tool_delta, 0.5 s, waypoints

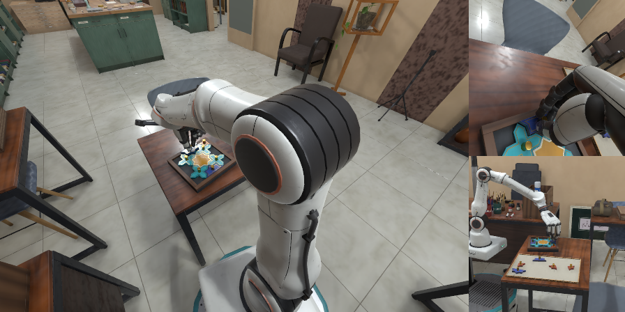R -192 544 577, 0 100 1, 5 -1 100, 4, tips 21 54 177, 34 78 178, 9 80 178, -14 58 90, -31 56 81. Base. Camera 612, 0 73 69, 100 0 0

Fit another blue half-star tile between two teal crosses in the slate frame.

R499499510500500500496t500502499i499498499m500499499r500500500l501500501 B500500500
